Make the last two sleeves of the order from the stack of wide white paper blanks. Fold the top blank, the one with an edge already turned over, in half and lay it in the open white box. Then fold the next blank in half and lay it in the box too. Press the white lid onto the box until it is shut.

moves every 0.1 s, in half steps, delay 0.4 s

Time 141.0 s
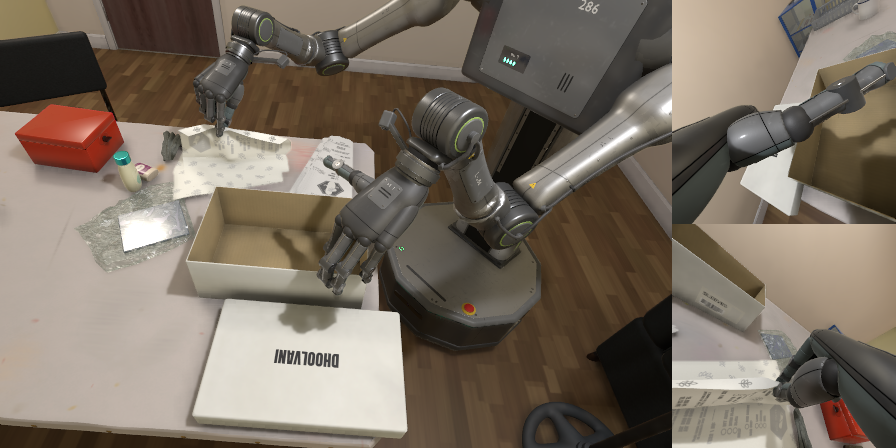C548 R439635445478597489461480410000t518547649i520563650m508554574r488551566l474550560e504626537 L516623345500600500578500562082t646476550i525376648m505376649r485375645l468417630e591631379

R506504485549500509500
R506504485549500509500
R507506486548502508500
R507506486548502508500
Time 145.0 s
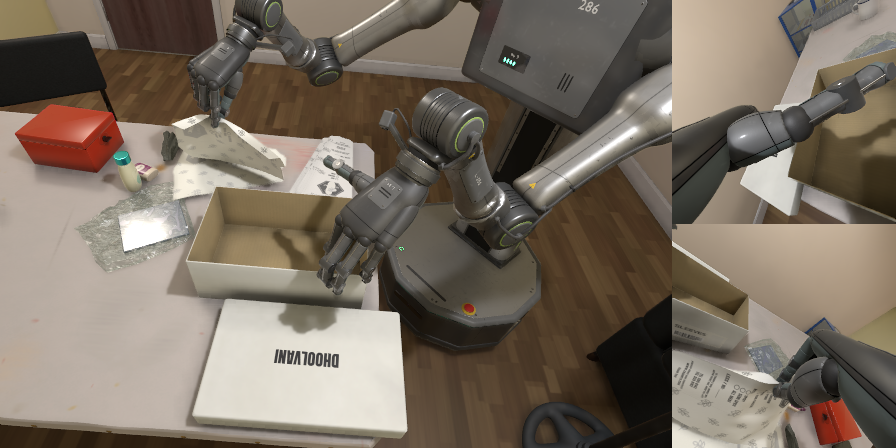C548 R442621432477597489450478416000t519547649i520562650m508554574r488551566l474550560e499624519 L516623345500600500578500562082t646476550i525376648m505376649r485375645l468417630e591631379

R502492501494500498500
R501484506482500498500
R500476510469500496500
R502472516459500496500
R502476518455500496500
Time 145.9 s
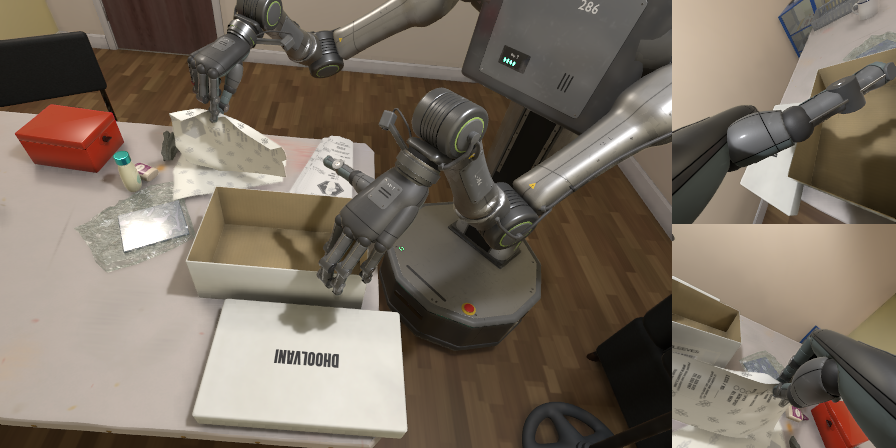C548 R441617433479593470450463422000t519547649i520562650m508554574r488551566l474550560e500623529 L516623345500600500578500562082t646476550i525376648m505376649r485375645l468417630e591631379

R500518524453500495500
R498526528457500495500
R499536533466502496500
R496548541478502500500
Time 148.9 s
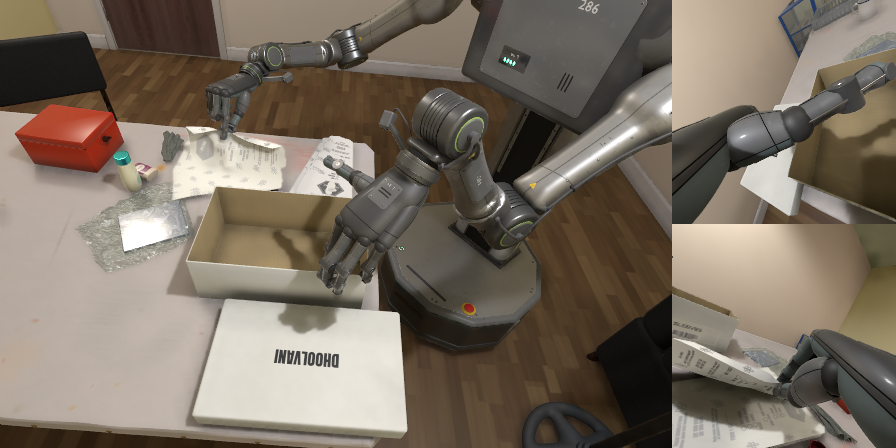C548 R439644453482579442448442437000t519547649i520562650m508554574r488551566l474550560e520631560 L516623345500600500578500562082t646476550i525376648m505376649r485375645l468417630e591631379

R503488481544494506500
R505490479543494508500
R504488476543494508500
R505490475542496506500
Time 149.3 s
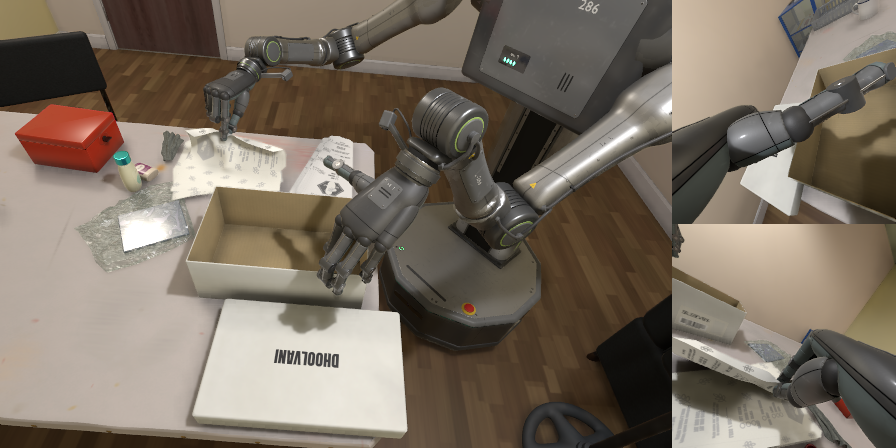C548 R439643452481587455452452427000t519547649i520562650m508554574r488551566l474550560e516629556 L516623345500600500578500562082t646476550i525376648m505376649r485375645l468417630e591631379

R506490470542496506500
R505494467543494508500
R505494467542494509500
R505496467542494509500
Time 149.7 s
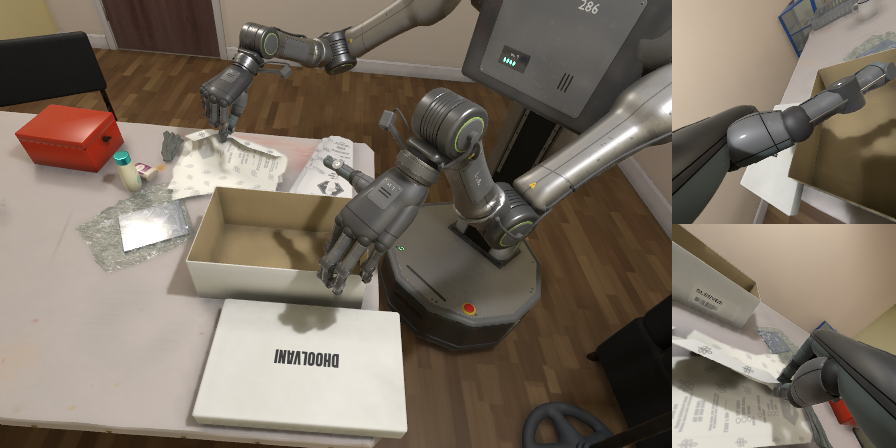C548 R439643449479595478456471415000t518547649i520563650m508554574r488551566l474550560e510629545 L516623345500600500578500562082t646476550i525376648m505376649r485375645l468417630e591631379

R505498467542496509500
R506500466542498509500
R506502466544498510500
R506502466544498510500
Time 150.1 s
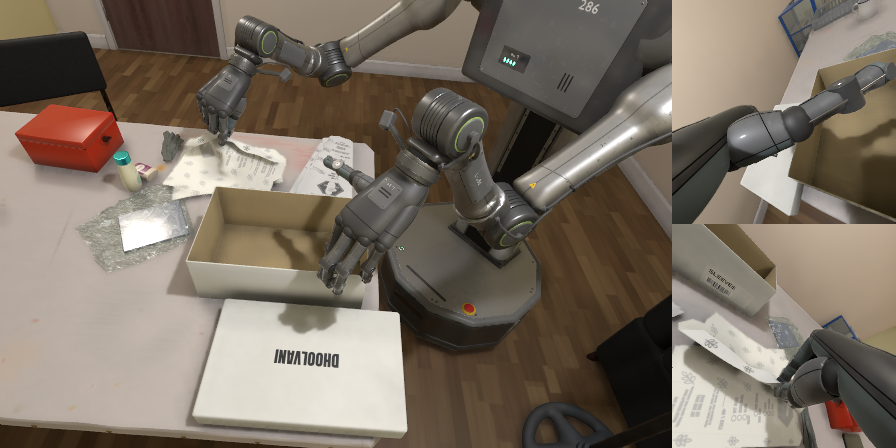C548 R439642445475597502460491409000t518548649i520563650m508554574r488551566l474550560e506631528 L516623345500600500578500562082t646476550i525376648m505376649r485375645l468417630e591631379

R506504466544498510500
R507504468539498510500
R506506473535498509500
R505502482523498506500
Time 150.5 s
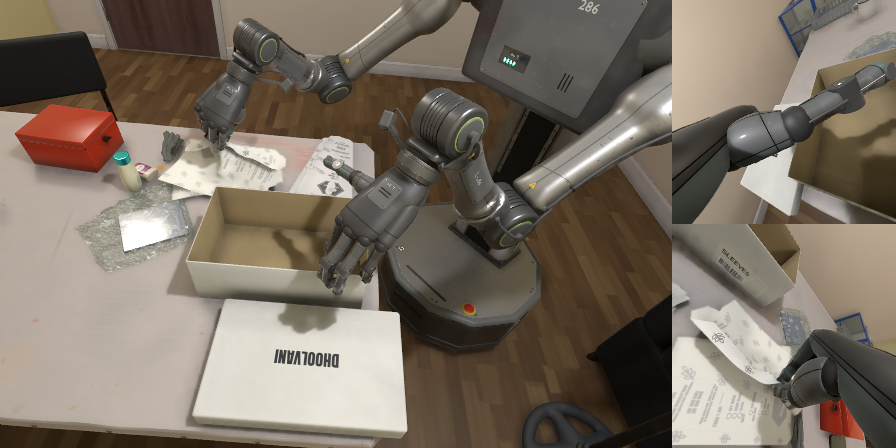C548 R440642440470592525461512409000t518548649i520563650m508554574r488551566l474550560e506633508 L516623345500600500578500562082t646476550i525376648m505376649r485375645l468417630e591631379

R504500491512500503500
hold
hold
hold
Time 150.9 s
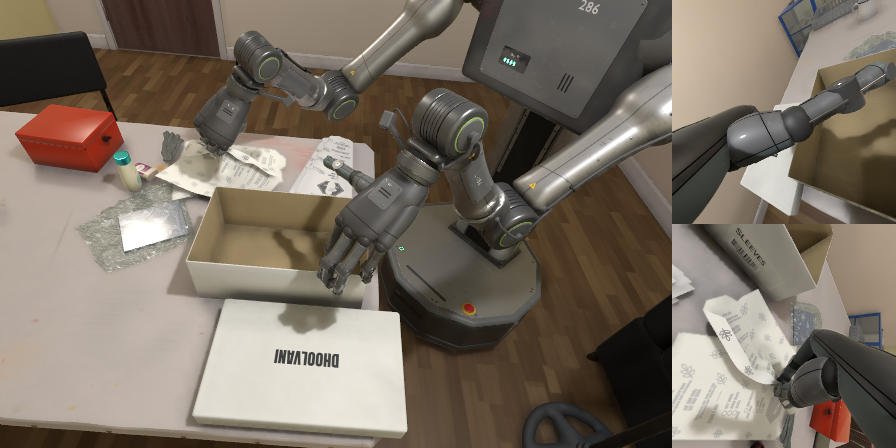C548 R440643436465582545461531413000t518548649i520563650m508554574r488551566l474550560e509634489 L516623345500600500578500562082t646476550i525376648m505376649r485375645l468417630e591631379

hold
hold
R502500501
hold
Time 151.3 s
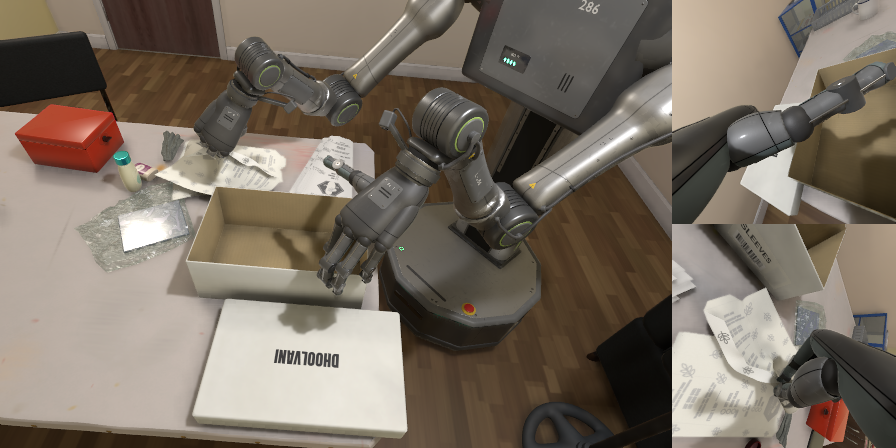C548 R440643435464579550461535415000t518548649i520563650m508554574r488551566l474550560e511634485 L516623345500600500578500562082t646476550i525376648m505376649r485375645l468417630e591631379

hold
hold
R502498501
hold
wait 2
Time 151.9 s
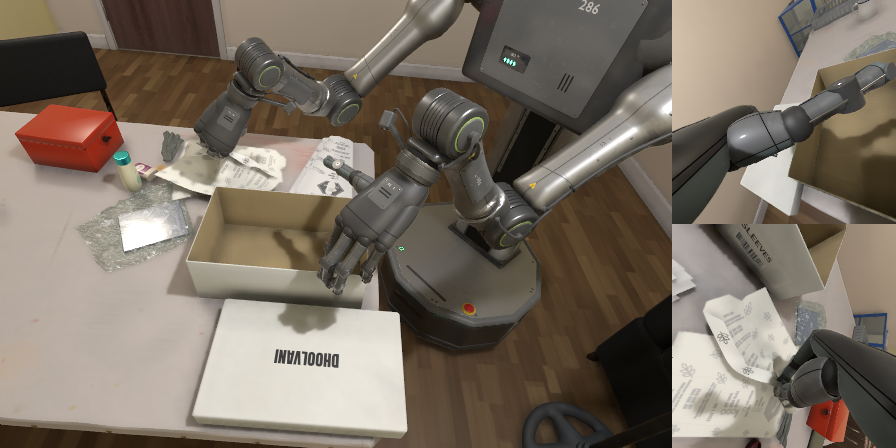C548 R440643435463579550461535415000t518548649i520563650m508554574r488551566l474550560e511634486 L516623345500600500578500562082t646476550i525376648m505376649r485375645l468417630e591631379

hold
R502494504489500498500
R500490510477502494500
R499486516466504494500
R499484516460504492500
R500484517458504491500
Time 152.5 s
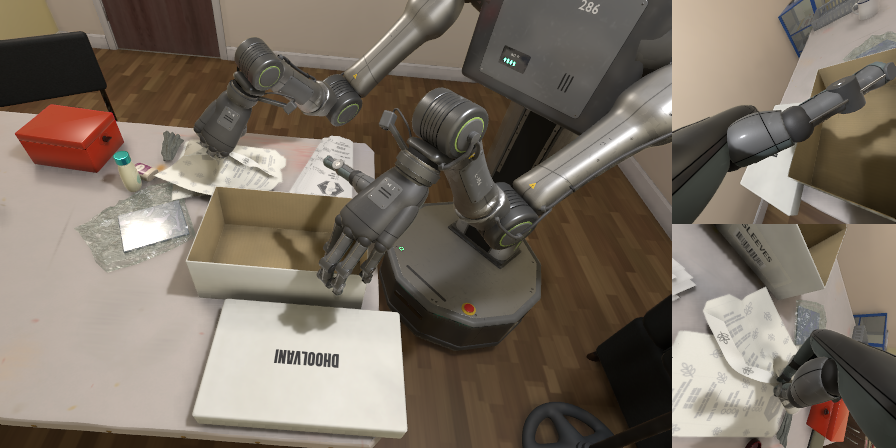C548 R440643435464579549461535415000t518548649i520563650m508554574r488551566l474550560e511634486 L516623345500600500578500562082t646476550i525376648m505376649r485375645l468417630e591631379

R500484517456504490500
R500486517455506491500
R499488519455506491500
R499490519455504491500
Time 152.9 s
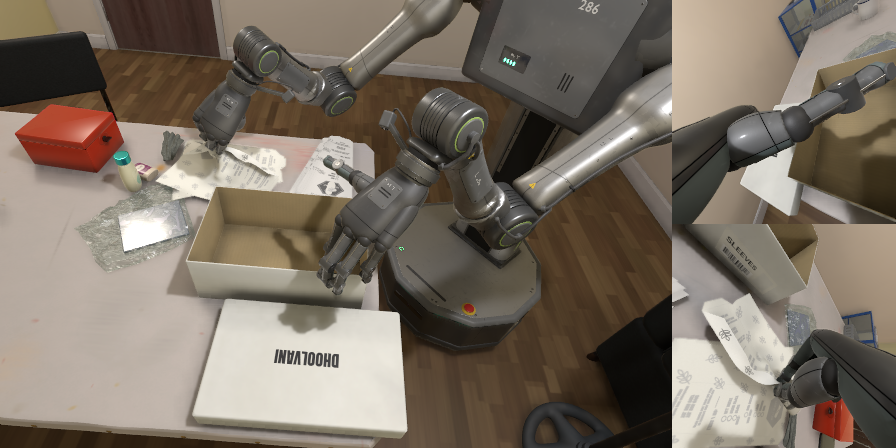C548 R440642437468588534460519410000t518548649i520563650m508554574r488551566l474550560e507634496 L516623345500600500578500562082t646476550i525376648m505376649r485375645l468417630e591631379

R499492519455504491500
R498496521455504491500
R500500522454504493500
R499504523454504493500
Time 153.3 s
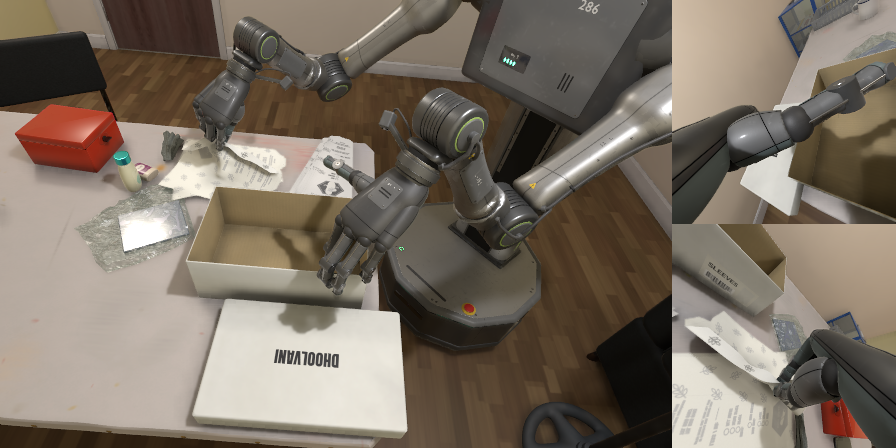C548 R439641439473596510458498409000t518548649i520563650m508554574r488551566l474550560e505632513 L516623345500600500578500562082t646476550i525376648m505376649r485375645l468417630e591631379

R501508523454504493500
R499510523456504494500
R500512522456506494500
R500514522456506494500
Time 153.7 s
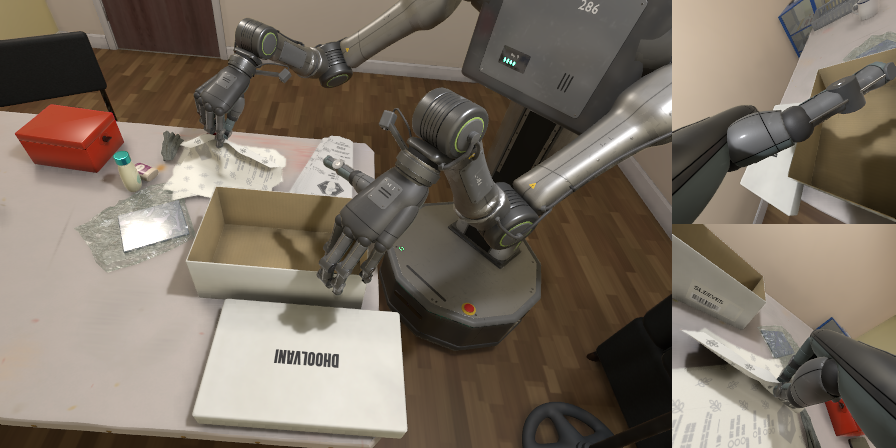C548 R439640441478596485455476414000t518547649i520562650m508554574r488551566l474550560e506631530 L516623345500600500578500562082t646476550i525376648m505376649r485375645l468417630e591631379

R500514522456506494500
R500514522457504495500
R499512519463504497500
R501508513475504498500
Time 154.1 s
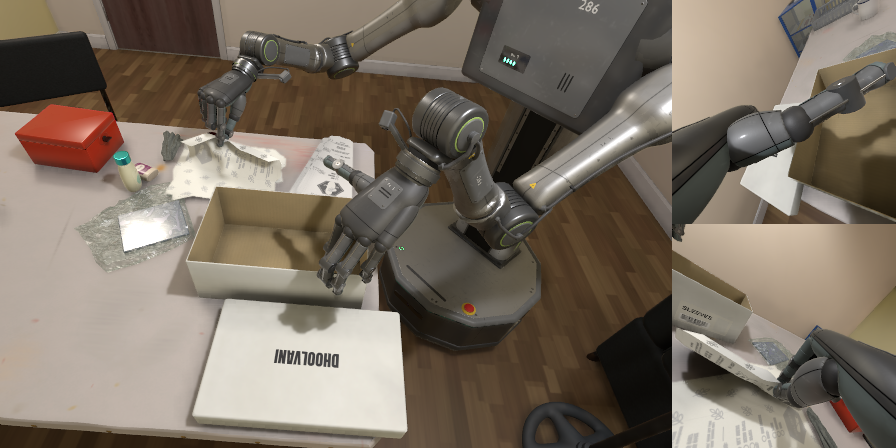C548 R439642444481590461452456424000t518547649i520562650m508554574r488551566l474550560e512632545 L516623345500600500578500562082t646476550i525376648m505376649r485375645l468417630e591631379

R501502506
hold
hold
hold
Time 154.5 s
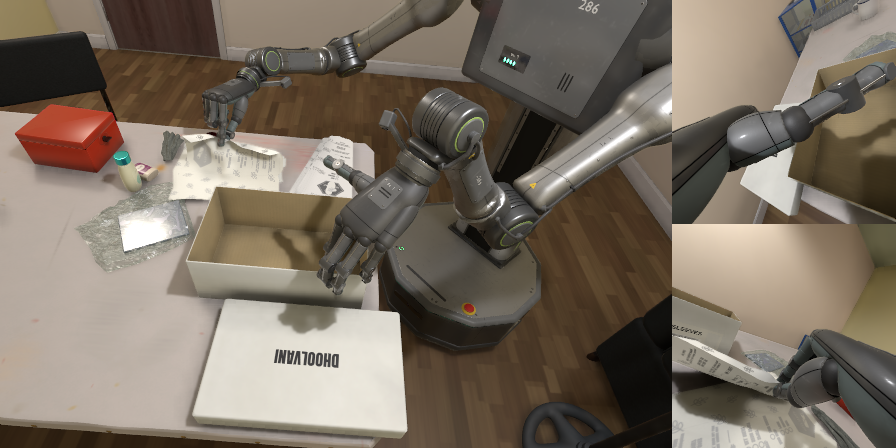C548 R439644446482578441448441438000t518547649i520562650m508554574r488551566l474550560e519634553 L516623345500600500578500562082t646476550i525376648m505376649r485375645l468417630e591631379

hold
L498498513500512500500
L494496527499526502500
L489496538499536502500
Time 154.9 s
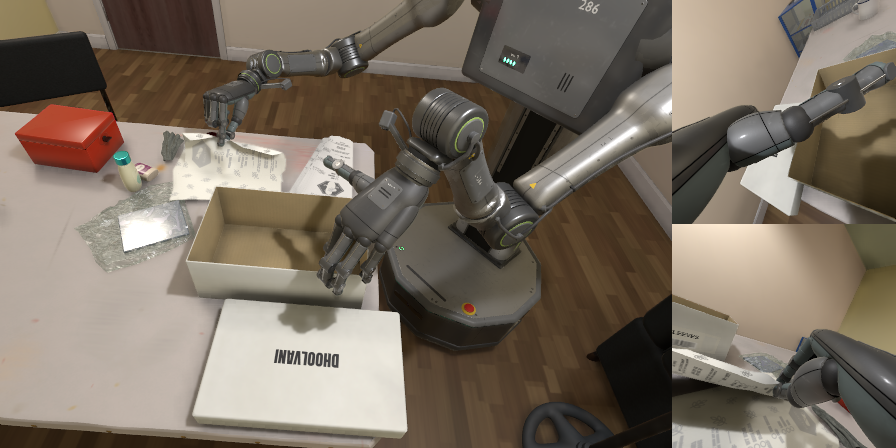C548 R438644447482576438448439440000t518547649i520562650m508554574r488551566l474550560e520635554 L516623345500600500578500562082t646476550i525376648m505376649r485375645l468417630e591631379

L488496543499542502500
L489496545501544503500
L487496547501546503500
L487494547502546501500
L486494546502544501500
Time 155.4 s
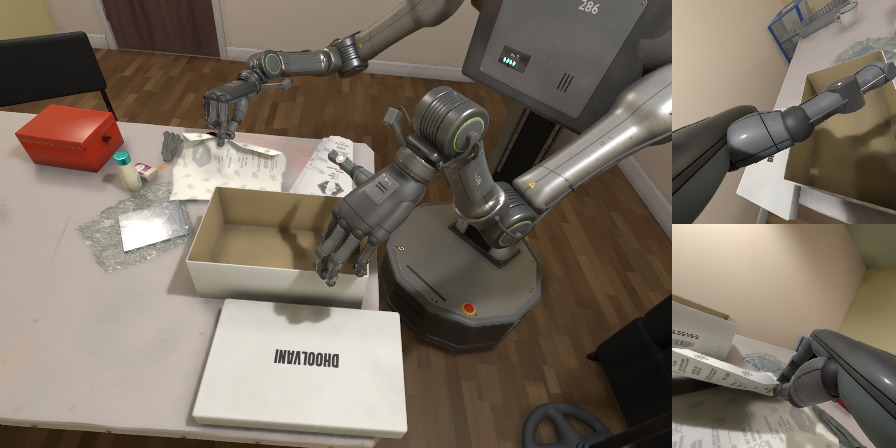C548 R438645447482577438448439440000t518547649i520562650m508554574r488551566l474550560e520635554 L515623349500600499585501552082t646476550i525376648m505376649r485375645l468417630e591632380

L486494546502544501500
L486496546501544503500
L486496546501546503500
L486494546499546502500
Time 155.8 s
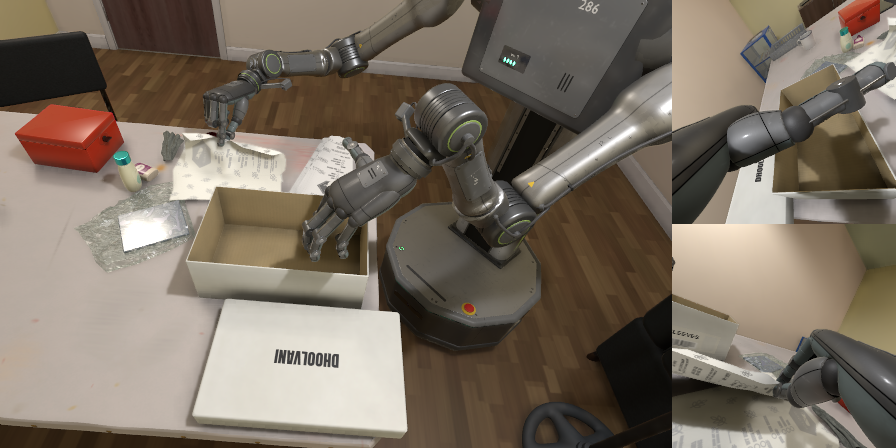C548 R438644447482577438448439440000t518547649i520562650m508554574r488551566l474550560e520635553 L512623357499600499596501527082t646476550i525376648m505376649r485375645l468417630e591632381

L486494546499546502500
L487494547501544503500
L487496547502544501500
L487494544502544501500
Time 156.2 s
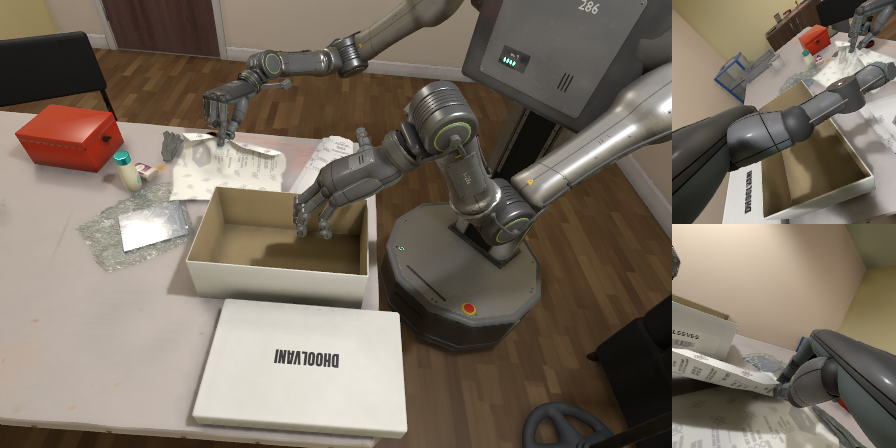C548 R438644447482577438448439440000t518547649i520562650m508554574r488551566l474550560e520635553 L509622365498600499600502500082t646476550i525376648m505376649r485375645l468417630e589630381

L486494546501546503500
L486496546501546503500
L487496547501544503500
L487494547500544500500
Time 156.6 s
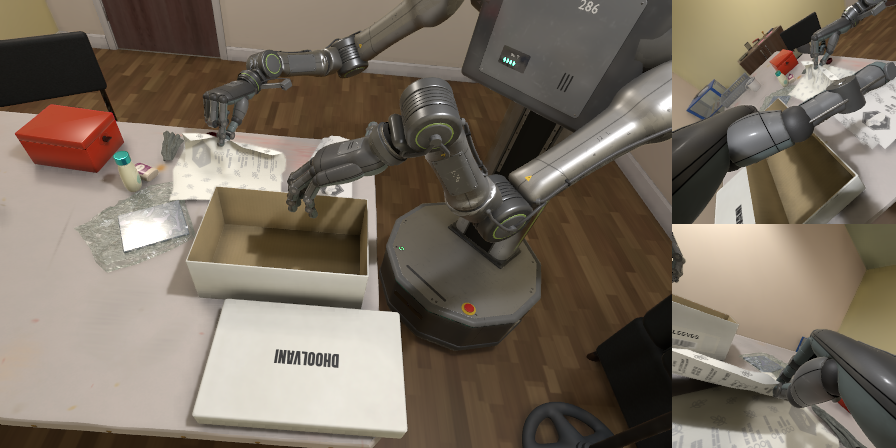C548 R438644447482577438448439440000t518547649i520562650m508554574r488551566l474550560e520635553 L506622373497600499596503473082t646476550i525376648m505376649r485375645l468417630e587628381

L487494547500544500500
L486494546499546502500
L487496544501546503500
L487500540501544503500
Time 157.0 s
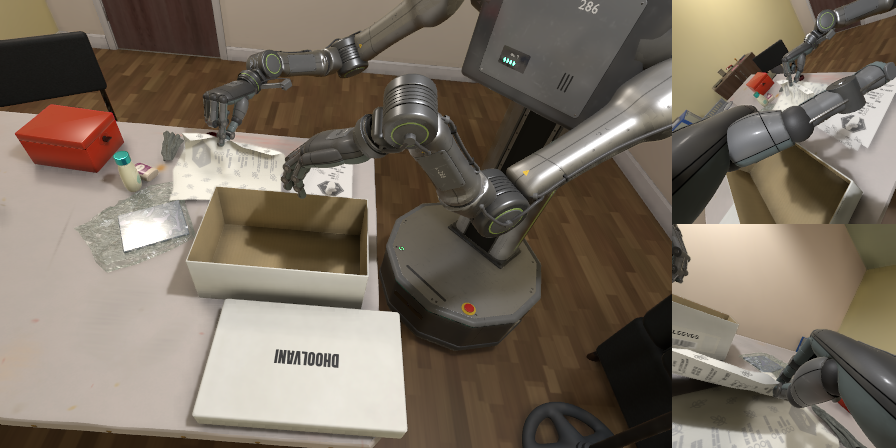C548 R438645447482577438448439440000t518547649i520562650m508554574r488551566l474550560e520635553 L503621382496600500585503447082t646476550i525376648m505376649r485375645l468417630e584624381

L490504537502544501500
L491512530500544500500
L490534525499538502500
L492558516496530502500
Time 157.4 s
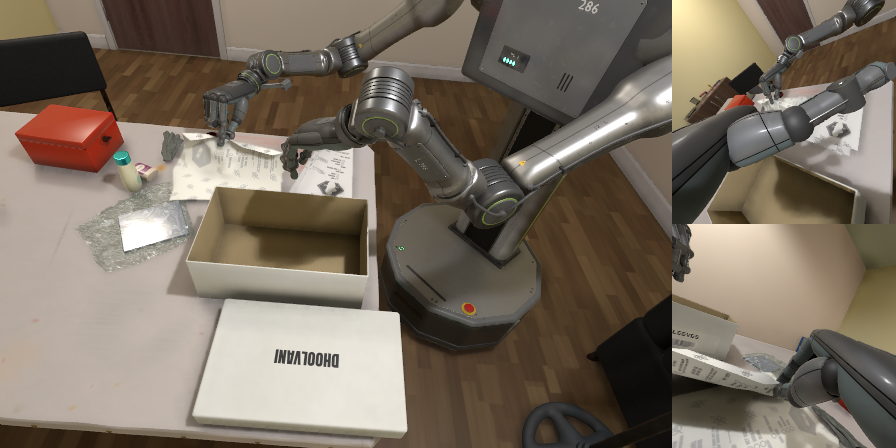C548 R438645447482577438448439440000t518547649i520562650m508554574r488551566l474550560e520635553 L500621390496600500567503426082t646476550i525376648m505376649r485375645l468417630e580619383

L495582504496522502500
L500594493494516501500
L501588484497512501500
L502570482497510501500
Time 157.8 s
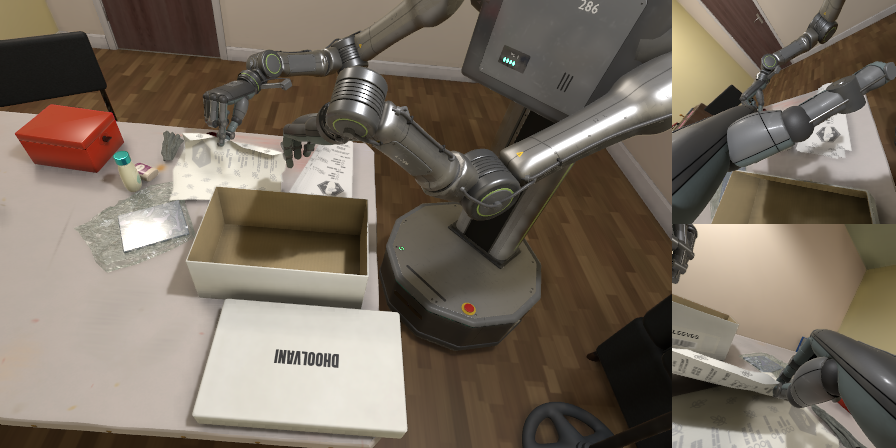C548 R438644447482577438448439440000t518547649i520562650m508554574r488551566l474550560e520635553 L498623396496600501545503411082t646476550i525376648m505375649r485375645l468417630e577615384

L502540479
L502518475
L502504472
L502498472
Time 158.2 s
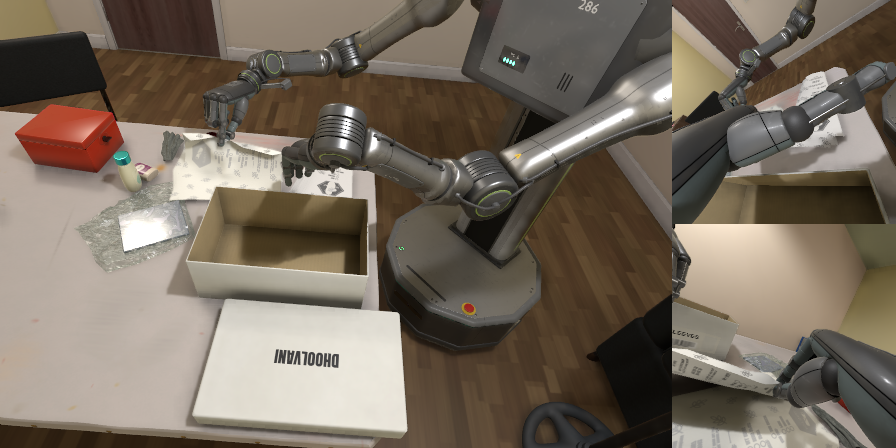C548 R438645447482577438448439440000t518547649i520562650m508554574r488551566l474550560e520635553 L497639395495600499535501406082t646476550i525376648m505375649r485375645l468417630e578619386

L501498474
L500498471l502500499
L500498471
L500496471
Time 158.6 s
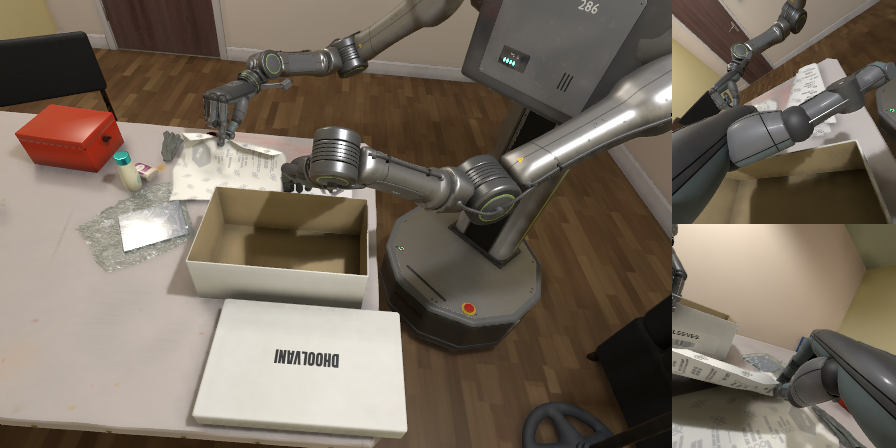C548 R438644447482577438448439440000t518547649i520562650m508554574r488551566l474550560e520635553 L497644391495600498532500405082t646476550i525376648m505375649r485375645l468417630e579619384

L501496474
L502496475l503501500
L503498481l503503500
Ll503504499
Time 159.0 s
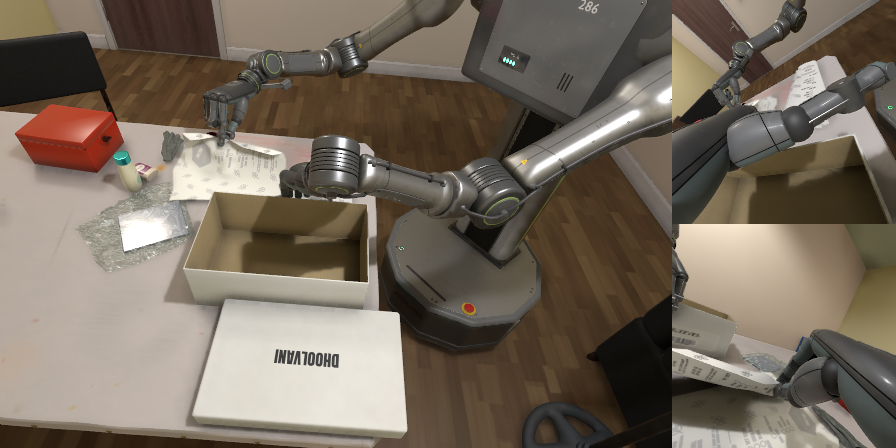C548 R438645447482577438448439440000t518547649i520562650m508554574r488551566l474550560e520635554 L497644386495600498532500405082t646476550i525376648m505375649r485375645l468417630e579617380

Ll503505499
Ll503503499
Ll503500499
Ll502497500
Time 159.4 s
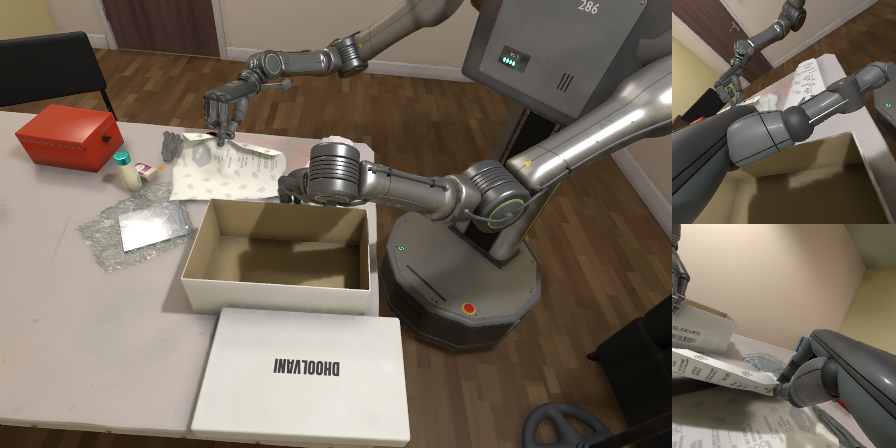C548 R438644447482577438448439440000t518547649i520562650m508554574r488551566l474550560e520635554 L496644382495600498532500405082t646476550i525376648m505376649r485375645l468417630e579616376

Ll502496500
Ll502497501
L502498501
L493500510502500501500
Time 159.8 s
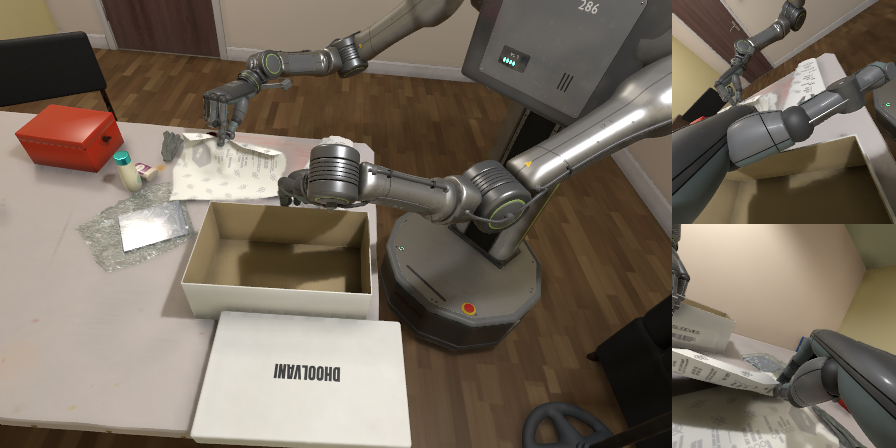C548 R438645447482577438448439440000t518547649i520562650m508554574r488551566l474550560e520635554 L496644382495600498532500405082t646476550i525376648m505375649r485375645l468421629e579616376

L481504521503498502500
L465506537506496502500
L451510547509494501500
L444510554511492502500
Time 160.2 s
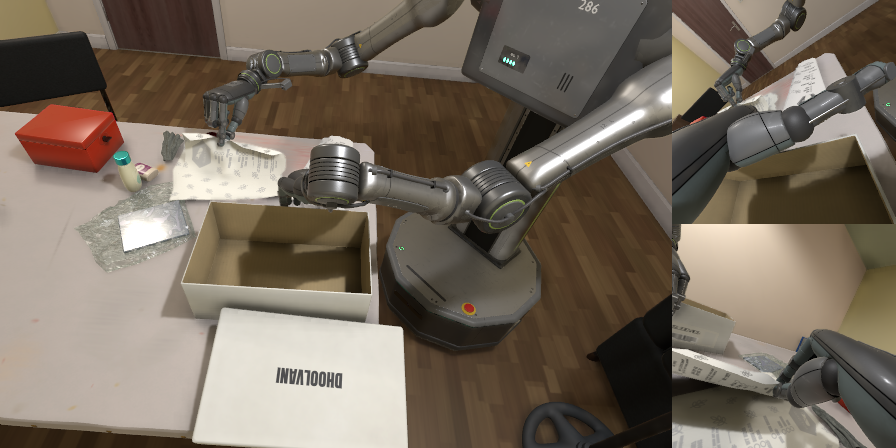C548 R438644447482577438448439440000t518547649i520562650m508554574r488551566l474550560e520635554 L496644382495600498532500405082t646476550i525376648m505376649r485375645l468417630e579616376

L440512556511492505500
L442514557511492505500
L446518555511492505500
L458528544505494503500
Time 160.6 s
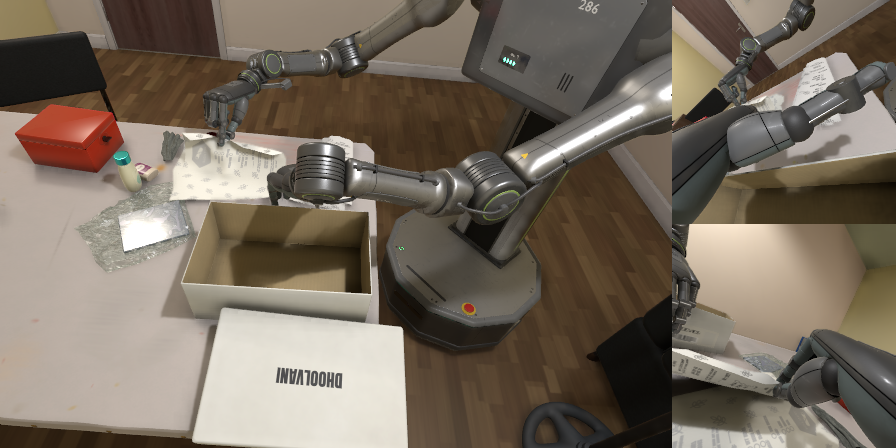C548 R438644447482577438448439440000t518547649i520562650m508554574r488551566l474550560e520635554 L489646388495600502534504406082t646476550i525376648m505375649r485375645l468417630e576613378

L473538533497496501500
L487540520494498498500
L497536512494500498500
L501528506494500498500
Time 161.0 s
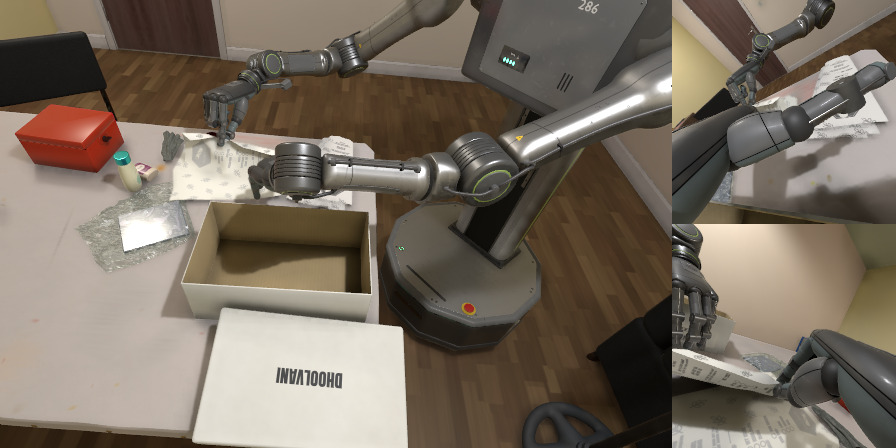C548 R438645447482577438448439440000t518547649i520562650m508554574r488551566l474550560e520635554 L479649398493599508539510408082t646476550i525376648m505375649r485375645l468417630e571605382

L502522504
L503512502497500501500
hold
hold
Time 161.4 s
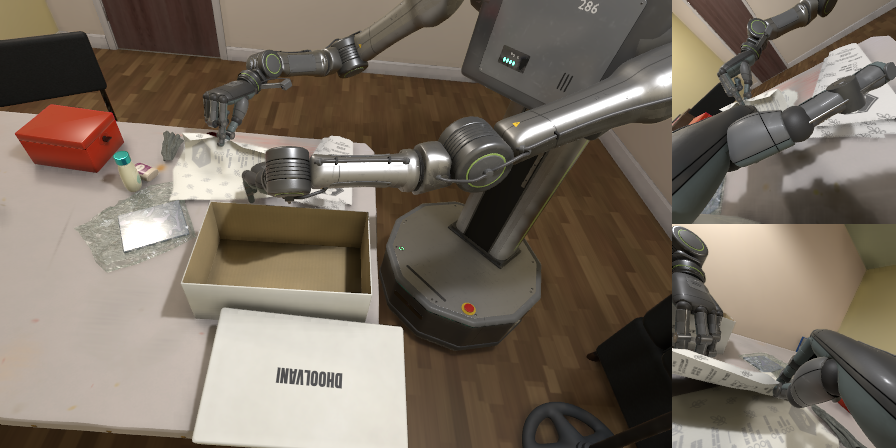C548 R438645447482577438448439440000t518547649i520562650m508554574r488551566l474550560e520635554 L476656402495600505540507409082t646476550i525376648m505375649r485375645l468417630e568599385

hold
hold
L506498502
hold
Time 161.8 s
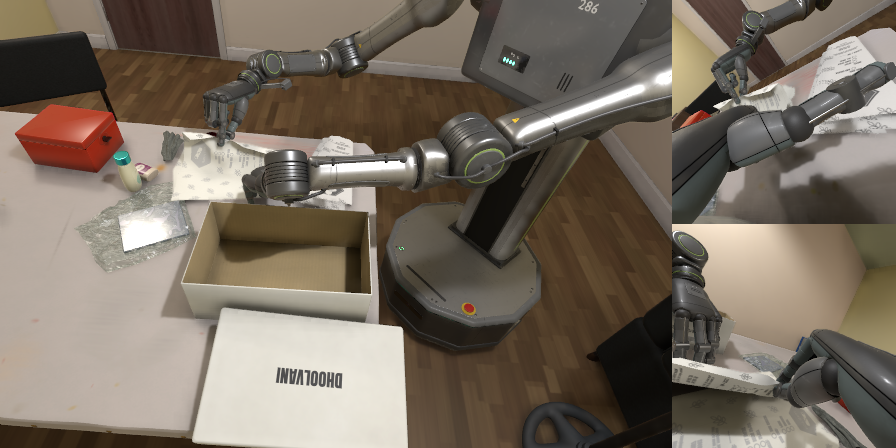C548 R438645447482577438448439440000t518547649i520562650m508554574r488551566l474550560e520635554 L475659402495600504540506408082t646476550i525376648m505375649r485375645l468417630e567598386

L508500503
L508502503
hold
hold
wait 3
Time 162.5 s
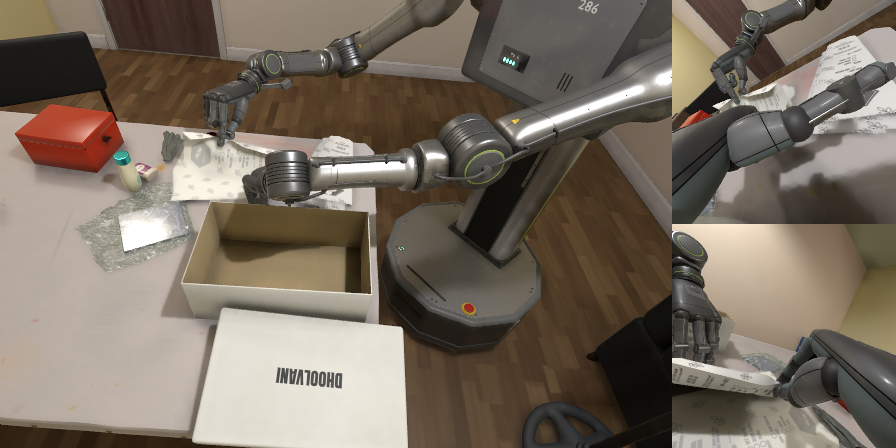C548 R438645447482577438448439440000t518547649i520562650m508554574r488551566l474550560e520635554 L475659402495600504540506408082t646476550i525376648m505375649r485375645l468417630e567599386

hold
L507500500
L507502500
hold
L506502502
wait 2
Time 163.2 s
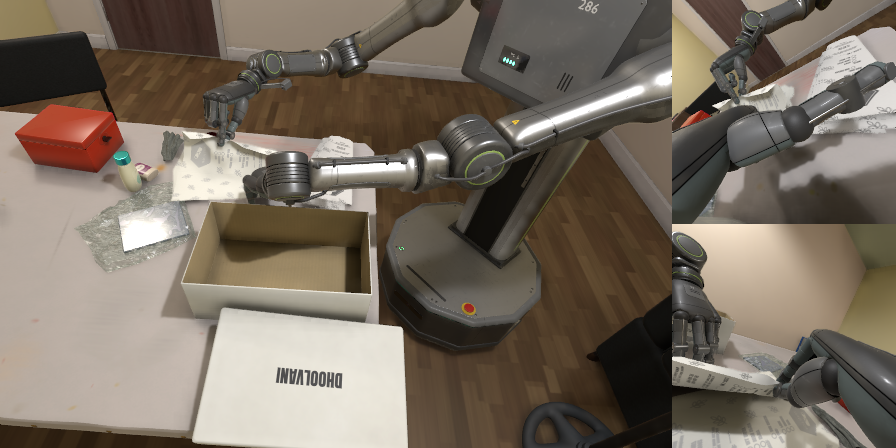C548 R438644447482577438448439440000t518547649i520562650m508554574r488551566l474550560e520635553 L475659402494600504540506408082t646476550i525376648m505375649r485375645l468417630e567599386

R506494495512500501500
R507490490524498500500
R507484486536500500500
R507484486543500498500
R507484483544500499500
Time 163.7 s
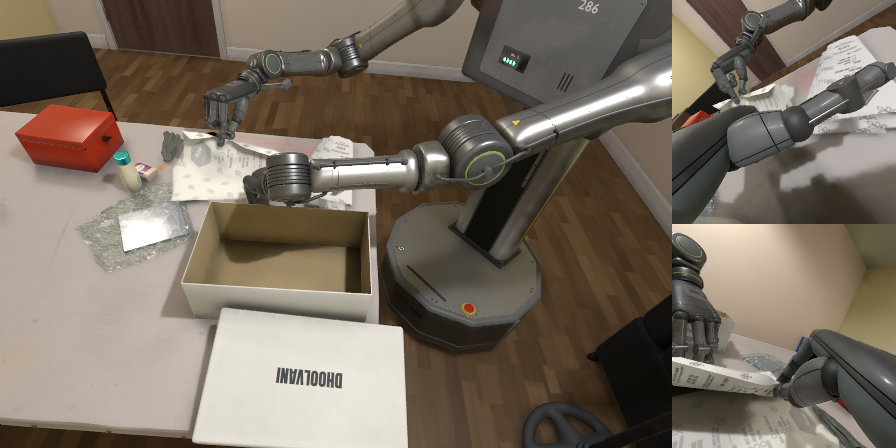C548 R439645447482577439448440440000t518547649i520562650m508554574r488551566l474550560e520635553 L475660402494600505540507409082t646476550i525376648m505375649r485375645l468417630e567599386

R507486483546500497500
R508486481547500498500
R506488480547500498500
R505488475546500500500
